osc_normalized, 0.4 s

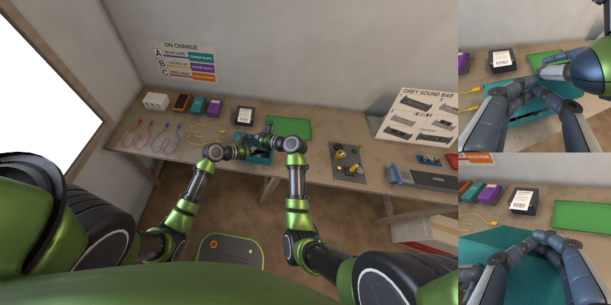R 643 -66 186, 75 19 -64, 25 -97 1, 0, tips 0 -4 144, 12 6 146, -12 4 146. L 582 -12 202, 82 -34 -46, -39 -92 0, 0, tips 0 4 144, 12 -5 146, -12 -4 146. Base. Camera 101 11 874, 51 9 -86, 17 -99 0

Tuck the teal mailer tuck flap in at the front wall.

[-0.040, -0.003, -0.022, -0.003, 0.016, -0.021, 1.00, 0.000, 0.000, 0.000, 0.000, 0.000, 0.000, 0.000, 0.000, 0.000, -0.012, -0.006, -0.156, -0.068, -0.172, -0.016, 1.00, 0.000, 0.000, 0.000, 0.000, 0.000, 0.000, 0.000, 0.000, 0.000, 0.000, 0.000, 0.000]
